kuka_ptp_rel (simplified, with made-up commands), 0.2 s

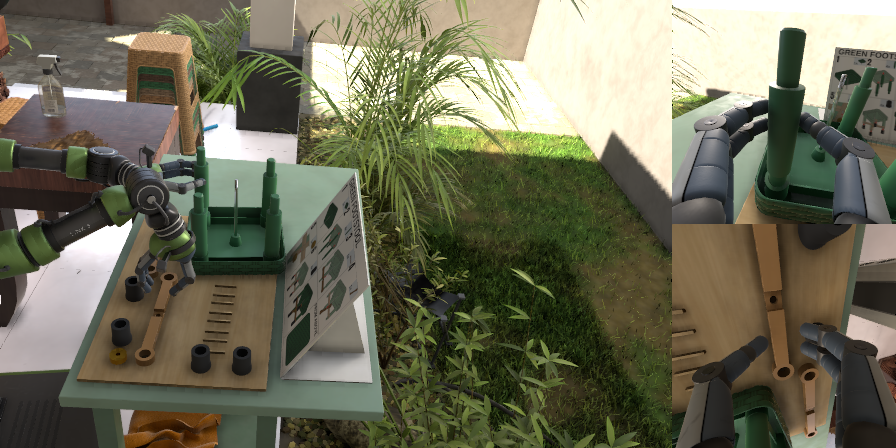R joints -18 -6 117 -11 -87 -155, 413 -120 63, -24 4 -97, -96 15 24, 35, tips 0 -26 146, 12 26 147, -12 26 147. L joints 3 -30 112 100 -39 -13, 491 177 155, 100 7 0, 7 -100 -1, 28, tips 0 23 144, 12 -22 146, -12 -22 146. Torso joints 645. Base. Camera 512 -1179 950, 20 81 -56, 98 -17 10

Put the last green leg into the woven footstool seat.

R: PTP_REL {A1 0.01, A2 0.12, A3 -0.16, A4 0.01, A5 -0.01, A6 -0.01}
R: GRIP(35.1)
L: PTP_REL {A1 0.19, A2 0.66, A3 -2.48, A4 2.03, A5 -0.55, A6 -2.66}
L: GRIP(13.5)
